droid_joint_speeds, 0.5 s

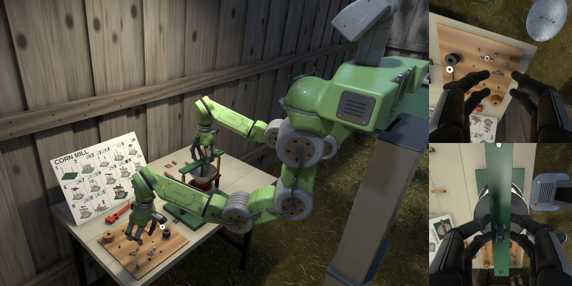R joints -22 22 55 29 129 135 -29, 584 -1 249, 0 -1 -100, -100 -1 0, 27, tips 18 -21 146, 18 22 146, -18 22 146, -18 -21 146. L joints 26 -5 48 61 42 -118 -61, 503 395 131, 13 3 -99, -26 97 0, 36, tips 18 26 146, 18 -26 146, -18 -26 147, -18 26 146. Torso joints 815. Base. Camera -178 856 932, 56 -69 -46, -75 -66 7

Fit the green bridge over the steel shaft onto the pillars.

[0.00, 0.00, -0.12, 0.06, 0.08, -0.11, 0.08, 0.90, 0.000, 0.000, 0.000, 0.000, 0.000, 0.000, 0.000, 0.000, 0.000, 0.000, 0.000, 0.000, 0.00, 0.00, 0.00, 0.00, 0.00, 0.00, 0.00, 0.71, 0.000, 0.000, 0.000, 0.000, 0.000, 0.000, 0.000, 0.000, 0.000, 0.000, 0.000, 0.000, 0.000, 0.000, 0.000, 0.000]
